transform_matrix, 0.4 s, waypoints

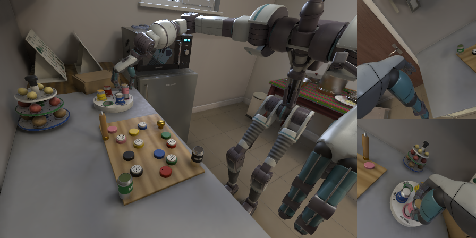R 672 -564 922, 0 0 -100, 97 -25 0, 32, tips 21 31 153, 30 84 154, 6 82 155. L 721 318 1079, 0 0 -100, -100 0 0, 119, tips 22 14 152, 30 -130 154, 6 -130 154. Base. Camera 1030 312 1311, -56 -63 -53, -78 61 10
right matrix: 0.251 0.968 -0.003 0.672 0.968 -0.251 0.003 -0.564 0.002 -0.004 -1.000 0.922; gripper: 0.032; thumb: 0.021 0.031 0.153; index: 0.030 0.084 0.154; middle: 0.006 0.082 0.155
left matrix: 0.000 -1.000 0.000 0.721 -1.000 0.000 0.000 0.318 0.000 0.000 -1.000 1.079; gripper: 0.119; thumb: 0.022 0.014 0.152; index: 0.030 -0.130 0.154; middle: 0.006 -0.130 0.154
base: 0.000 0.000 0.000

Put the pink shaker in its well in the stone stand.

right matrix: 0.251 0.968 -0.003 0.673 0.968 -0.251 0.002 -0.565 0.001 -0.003 -1.000 0.918; gripper: 0.016; thumb: 0.022 0.050 0.148; index: 0.029 0.074 0.151; middle: 0.006 0.072 0.151
left matrix: 0.000 -1.000 -0.001 0.721 -1.000 0.000 0.000 0.318 0.000 0.001 -1.000 1.079
